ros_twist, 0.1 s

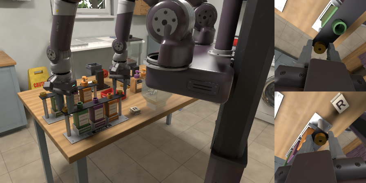R 362 -44 138, 0 1 -100, -88 -47 0, 38. L 454 210 138, 1 0 -100, -99 -12 -1, 38. Base. Camera -103 690 521, 41 -82 -40, -88 -46 3

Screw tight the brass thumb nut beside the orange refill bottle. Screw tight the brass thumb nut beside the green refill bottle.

right_twist: {linear: {x: 0.001, y: 0.000, z: 0.000}, angular: {x: -0.02, y: 0.04, z: 2.20}}
right_gripper: {position: 0.038}
left_twist: {linear: {x: 0.004, y: 0.005, z: 0.000}, angular: {x: -0.08, y: 0.04, z: 2.21}}
left_gripper: {position: 0.038}
cmd_vel: {linear: {x: 0.000, y: 0.000}, angular: {z: 0.00}}
